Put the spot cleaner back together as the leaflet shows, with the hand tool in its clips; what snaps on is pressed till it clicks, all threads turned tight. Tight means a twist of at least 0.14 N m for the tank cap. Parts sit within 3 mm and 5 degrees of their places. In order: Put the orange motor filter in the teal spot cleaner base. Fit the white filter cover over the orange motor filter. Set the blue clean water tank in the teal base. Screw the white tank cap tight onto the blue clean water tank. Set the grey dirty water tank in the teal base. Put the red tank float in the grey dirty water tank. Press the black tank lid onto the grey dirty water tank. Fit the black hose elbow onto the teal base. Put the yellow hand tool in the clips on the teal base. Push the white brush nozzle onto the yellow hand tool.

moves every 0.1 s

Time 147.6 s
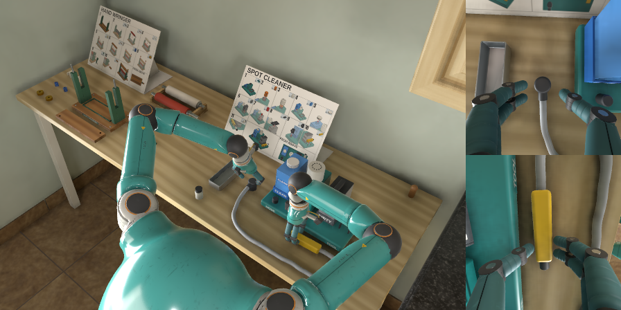C544 R550797468505600496443500418030t500477645i512524646m488523646e590727410 L515787523524593529577500436049t500534646i512467647m488467646e430713517

Rt500505500i500496500m500495500 L502514503500494500500
Rt500505500i500496500m500495500 L502514503500496500500
Rt500500499i500499500m500501500 L501514503
Rt500512495i500492497m500491497 L501514503500499500500
Rt500523489i500483494m500482493 L502514502
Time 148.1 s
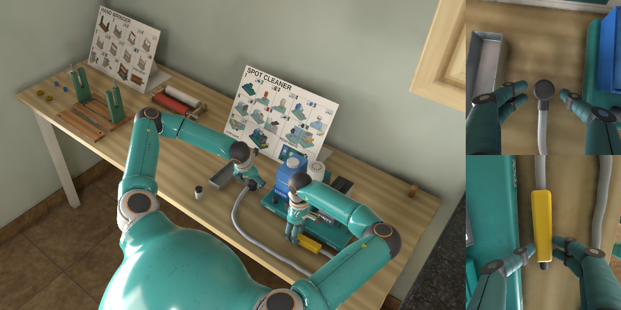C544 R550797468505600496443500418024t500480645i512521646m488521647e590727410 L516796525522593530582500442049t500534646i512467647m488467646e433717518

Rt500531484i500476490m500475489 L502512502
hold
L500501500
Rm500476490
Rt500528486 L500500500
Lt500496500i500504500m500504500
Lt500495500i500505500m500505500
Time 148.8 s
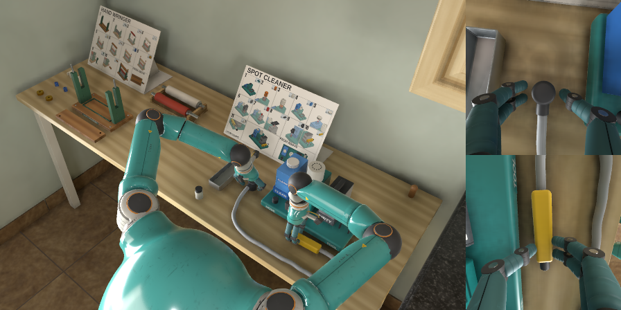C544 R550797468505600496443500418022t500481644i512520646m488520646e590727410 L516798526522593530582500442049t500533646i512468647m488468646e434719518

Lt500495500i500505500
Lt500495500i500505500m500505500
Lt500495500i500505500m500505500
Lt500495500i500505500
Lt500495500i500505500m500504500
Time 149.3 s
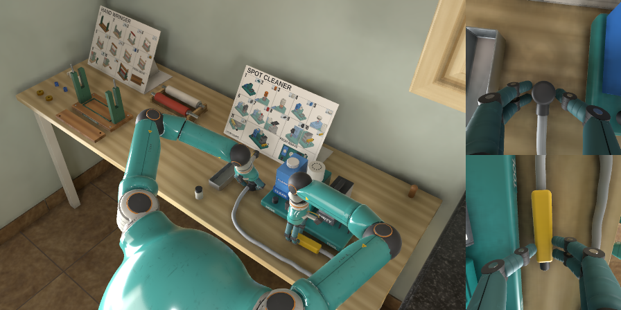C544 R550797468505600496443500418022t500481644i512520646m488520646e590727410 L516798526522593530582500442035t500526646i512475647m488474646e434719518

Lt500495500i500505500m500504500
Lt500495500i500505500m500504500
Lt500500499i500501500m500504501
Lt500501499i500500499m500505500
Lt500493498i500506498m500503499
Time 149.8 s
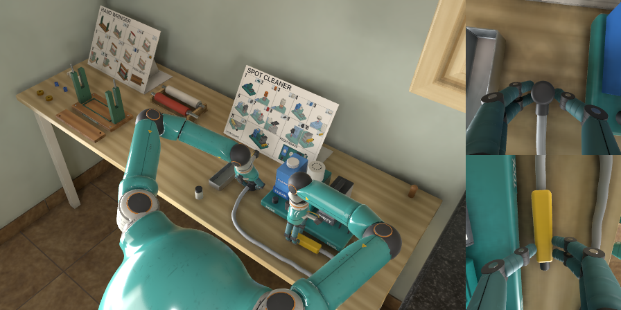C544 R550797468505600496443500418022t500481644i512520646m488520646e590727410 L516798526522593530582500442029t500524646i512477647m488479647e434719518

Lt500481494i500514496m500510496
Lt500476492i500517495m500512495
L500498500t500479492m500513495
L500487499i500517494e500489498
L499475496i500518494e497484497
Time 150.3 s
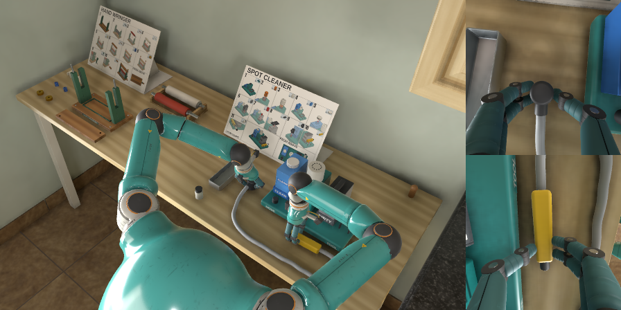C544 R550797468505600496443499418022t500481644i512520646m488520646e590727410 L516798526522593530582500442025t500521645i512478647m488480646e434717518

L495468485500501501500
L491469473t500480492i500519494m500514495
L489474465499501501500t500477490i500521493m500517494
L487483458499502501500t500475488i500523491m500519492
L487489454499502501500t500473487i500524491
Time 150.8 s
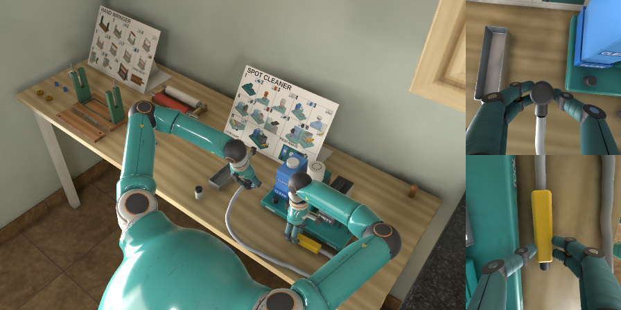C544 R550797468505600496443499418022t500481644i512520646m488520646e589726410 L511782510521593529580500440024t500521645i512478647m488480646e430710516

L492491455m500519492e509491499
L508491464499502501500e524490498
L525489477499502502500e534491498
L537492496498502502500e535498498
L542493513e531500497
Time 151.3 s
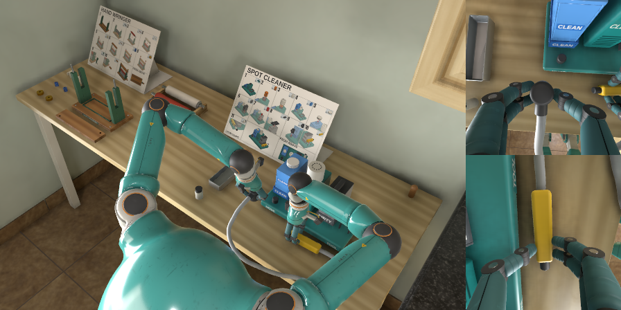C544 R550797468505600496443499418022t500481644i512520646m488520646e589726410 L518777495520594527578501437024t500520645i512478647m488481646e443706515

L542498520499501501500
L538503519
L526512513499501500500
L513516506500502500500
L504512503
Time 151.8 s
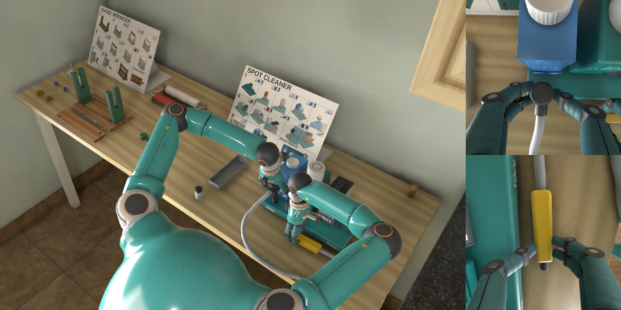C544 R550797468505600496443500418022t500481644i512520646m488520646e590727410 L535780503519595525576502435024t500520645i512478647m488481646e455710513

hold
L500500500500499499500
hold
hold
hold
L500502499499500500500
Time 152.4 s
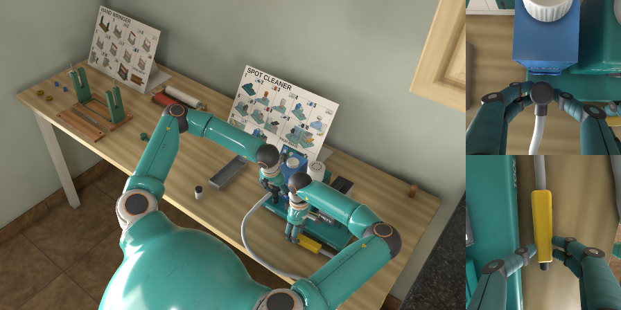C544 R550797468505600496443500418022t500481644i512520646m488520646e590727410 L535781503520595526576501436024t500520645i512478647m488481646e456711513

L501504498
L501505498498499499500
L501505499
L500505499499499499500
L500505499
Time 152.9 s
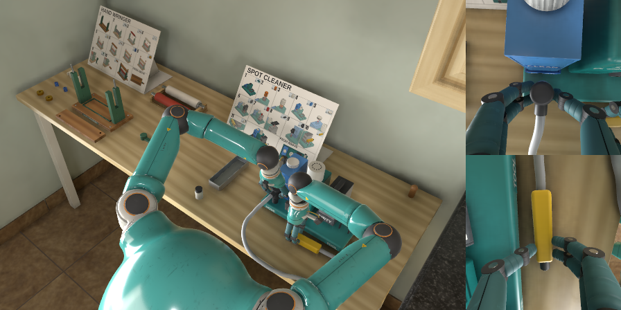C544 R550797468505600496443500418022t500481644i512520646m488520646e590727410 L536784502521595523577499436024t500520645i512478647m488481646e456713514

L500505499499500500500
L501505499
L501505499
L500505500
L500505500
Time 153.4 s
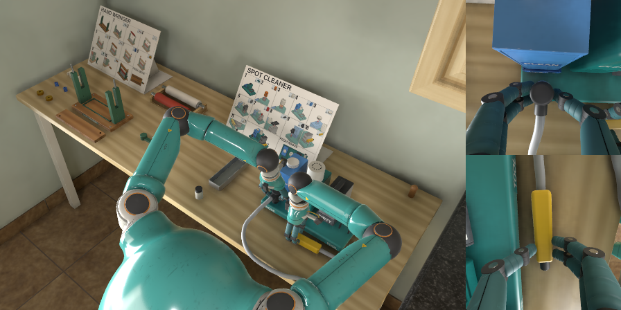C544 R550797468505600496443500418022t500481644i512520646m488520646e590727410 L536787502521595523577498436024t500520645i512478647m488481646e456714514

L500506499
L500507499
Rt500527487i500476490m500475489 L501505499
L501505499t500474488
L501505499
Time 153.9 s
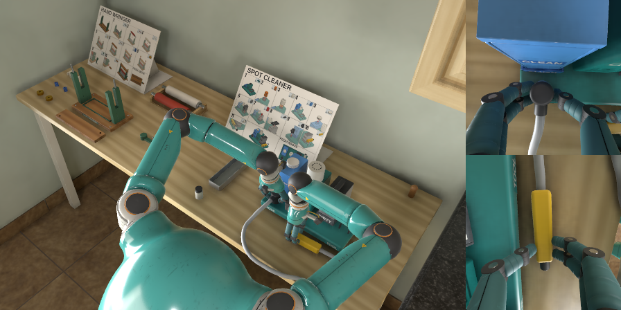C544 R550797468505600496443500418022t500481644i512520646m488520646e590727410 L536790502521595523577499436024t500520645i512478647m488481646e456716514

hold
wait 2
L501502499
L501505499
L501507499
L501510499
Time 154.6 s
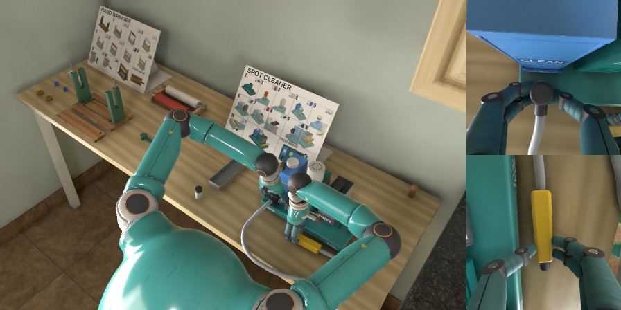C544 R550797468505600496443500418022t500481644i512520646m488520646e590727410 L536791502521595523577499436024t500520645i512478647m488480646e457717514

L500512499
L500514499
L500514499
hold
L500513499498500500500
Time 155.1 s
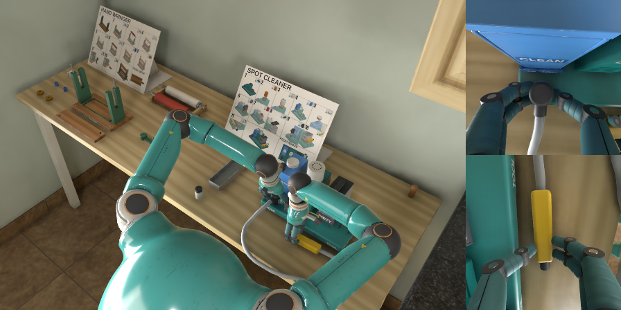C544 R550797468505600496443500418022t500481644i512520646m488520646e590727410 L536792502522595524577499436023t500519644i512477646m488480645e457717514

hold
hold
L499507499t500487495i500512497m500510497
L498501500t500499500i500501500m500501500
L498501500t500501500i500499500m500498500
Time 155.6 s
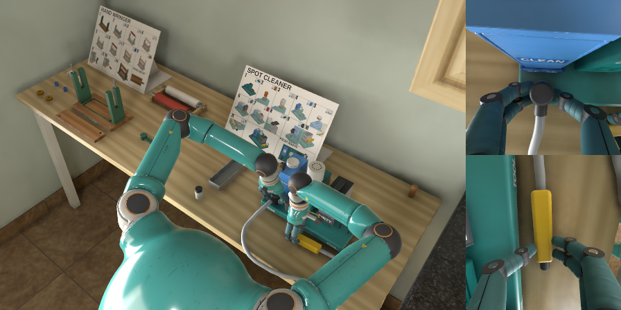C544 R550797468505600496443499418022t500481644i512520646m488520646e590727410 L535791502522595523577498436026t500521645i512477647m488479645e456717515

L498501499t500502500i500497500m500497500
Lt500503500i500497500m500496500
L499499500t500508500i500493500m500492501
L499491500t500509500
L498482498i500496500
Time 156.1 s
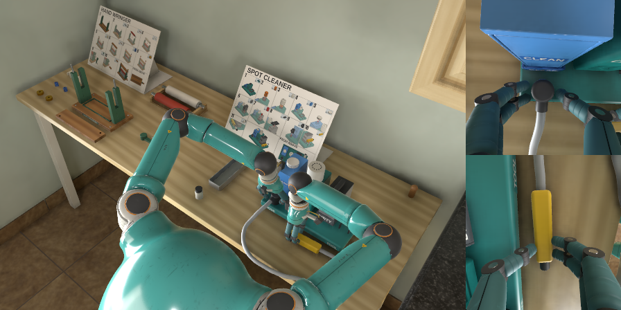C544 R550797468505600496443500418022t500481644i512520646m488520646e590727410 L535789502522595522577498436042t500530645i512469647m488472646e455716515

L497474497m500497500
L495469498m500498500
L488474503501499499500
L479482511503499498500e476487501
L471483518505499498500e465487502
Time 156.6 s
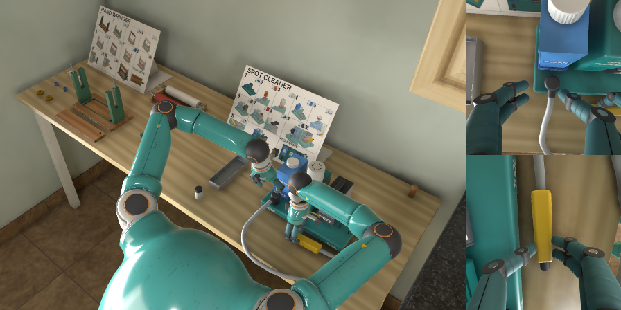C544 R550797468505600496443500418022t500481644i512520646m488520646e590727410 L528775504524594526577498437045t500532645i512469647m488469646e447709515

L465480521505498497500e456490501
L462479522505498496500e452490498
L462478522505498497500
L462477523505498497500
L462478523505498497500
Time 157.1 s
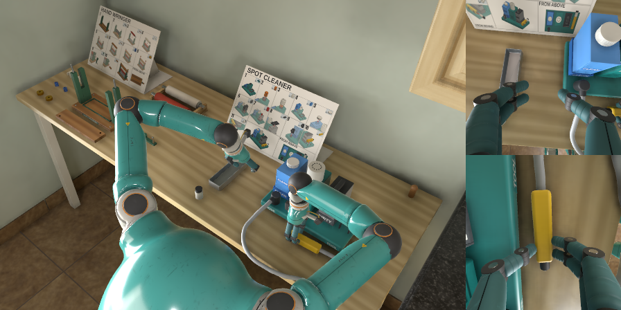C544 R550797468505600496443500418022t500481644i512520646m488520646e590726410 L507763517529589536580499440045t500532645i512469647m488469646e421704513

L463478522506498496500
L462478522506498496500
L462478522505498497500
L463479522505498497500
L464480522505498497500
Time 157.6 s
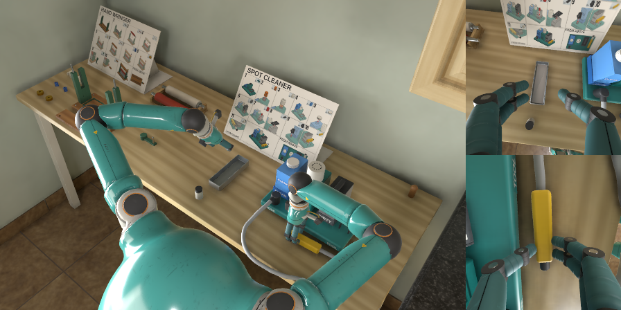C544 R550797468505600496443500418022t500481644i512520646m488520646e590726410 L486750530534582547582499443045t500532645i512469647m488469646e395704504

L466481520505498497500
L473484516504498497500
L480488512503499498500
Rt500527488i500476489 L489494507
hold
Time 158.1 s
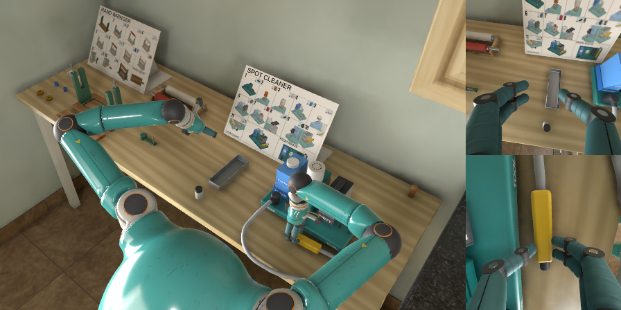C544 R550797468505600496443500418022t500481645i512520646m488520646e590726410 L475744536536578552583499444045t500532645i512469647m488469646e381706494

L500500501
hold
Rt500529486i500475489m500474489
Rt500531484i500474488m500473488
R500498500
R500485500500498500500
